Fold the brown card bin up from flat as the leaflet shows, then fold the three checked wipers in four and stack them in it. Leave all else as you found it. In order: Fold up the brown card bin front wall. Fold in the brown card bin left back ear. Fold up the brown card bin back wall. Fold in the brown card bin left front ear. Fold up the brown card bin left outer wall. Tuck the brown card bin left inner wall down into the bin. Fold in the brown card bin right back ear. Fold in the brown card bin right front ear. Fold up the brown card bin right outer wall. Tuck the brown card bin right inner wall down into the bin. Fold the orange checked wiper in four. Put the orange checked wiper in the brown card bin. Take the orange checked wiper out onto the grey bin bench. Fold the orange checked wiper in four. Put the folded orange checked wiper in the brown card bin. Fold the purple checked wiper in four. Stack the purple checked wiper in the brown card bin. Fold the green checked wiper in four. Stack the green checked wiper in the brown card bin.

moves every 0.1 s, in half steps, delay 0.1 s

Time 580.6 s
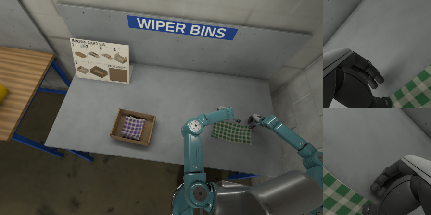C563 R672781359496598481521519596027t515526624i521568625m504568625e709716283 L616776372497599486479486403030t515476624i521431625m504431625e547706324

R500456497511500497500t500495500i500504500m500505500 L498466485507500498500
R498458496511500497500m500503500 L496470472506500500500m500499500
R495462488510500498500 L492476461506500500500
R493468475507500498500i500501500 L492480449504500498500
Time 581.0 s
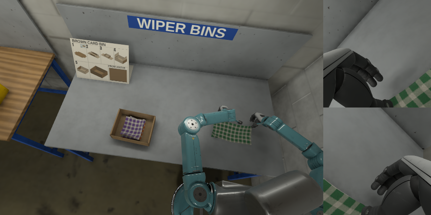C563 R672772359498599490521511597036t515521624i521572625m504573625e713712281 L615769368498600492478491403038t514480624i521427625m504427625e542702325

R488474462507500498500 L488486438504500498500e470482497
R484478456507500498500 L487488431506500500500
R487484458506500500500 L490492440
R488492468503500500500 L492498455501500499500
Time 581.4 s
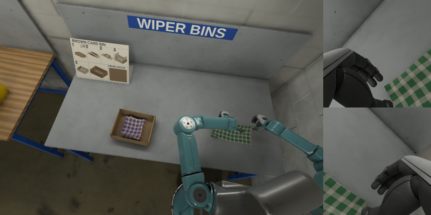C563 R669766351499600495521505598037t515521624i521573625m504573625e718711277 L613766354499600496478496402038t515480624i521427625m504427625e536700324

R493496483 L496500475
hold
hold
hold
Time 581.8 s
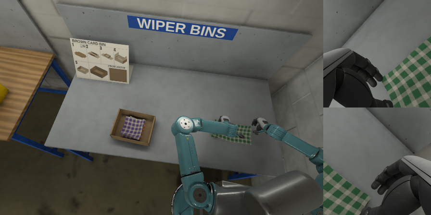C563 R668766348499600496522504598037t515521624i521573625m504573625e718711276 L612766350500600497479497402038t515480624i521427625m504427625e535700324

R499500501500494500500 L501500499500508500500
R497500503503486500500t500499500i500501500m500501500 L501500496501516501500m500499500
R496500504503478500500 L503500494501522501500
R492502506501472501500 L507500493501528499500t501501500i500499500
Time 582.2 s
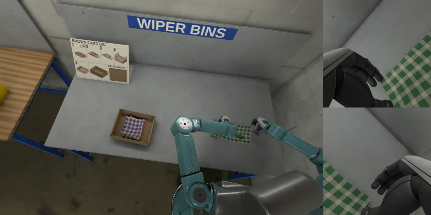C563 R668766348500600497512503599038t515520624i521573625m504574625e719711275 L612766349499600497468497405038t515480624i521427625m504426625e533700324

R490502508501468501500i500501500e507492495 L507500493501532499500e481494497
R490500508503468500500t500499500i500501500m500501500 L508502491501534499500m500499500e486492498
R490498508503468500500 L509500490501534499500t500501500
R489502506503468500500t500499500i500501500 L511500491501532499500t500501500i500499500
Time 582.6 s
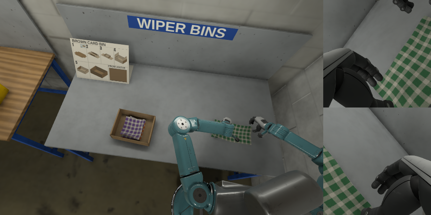C563 R666766350500600499488501599040t515519624i521574625m504575625e720710274 L614766347499600499446498416040t515480624i521426625m504425626e530699323

R488502508504468501500 L511502491501532499500
R488502508503468503500t500498500i500501500m500501500 L512502492501532499500t500501500i500499500m500499500
R486500506501468501500 L512502492501532499500t500501500
R485500508503468500500i500501500 L514500491501532499500i500499500
